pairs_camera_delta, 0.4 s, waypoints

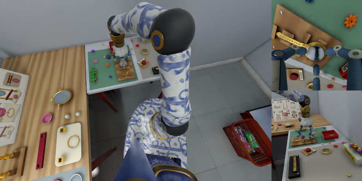R -89 -199 678, 1 39 92, -23 -89 39, 51, tips 0 -36 137, 29 15 135, -29 16 135. Camera 579, 0 -39 -92

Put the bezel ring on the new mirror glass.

position x=+0 y=-13 z=-30 rotation rx=-0.1 ry=+0.0 rz=+0.0 grip=+1 thumb thumb_x=+0 thumb_y=+1 thumb_z=-2 index index_x=+1 index_y=+2 index_z=+1 middle middle_x=-1 middle_y=+1 middle_z=+1
